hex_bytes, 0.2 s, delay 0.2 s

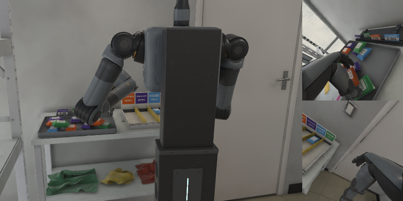R 391 259 1530, 0 100 0, -10 0 99, 96, tips 17 -13 122, 29 106 123, 6 107 125, -18 107 121. L -247 419 1432, 0 100 1, 99 0 -15, 72, tips 16 -2 123, 28 -91 125, 6 -91 125, -13 -41 66. Base. Camera 511, 0 24 97, 100 -2 0

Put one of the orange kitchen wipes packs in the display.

8008008008008008000008008008008008008008008008008008008007AA7A98137FF80A800408800800800800800800800800800800800800800800800
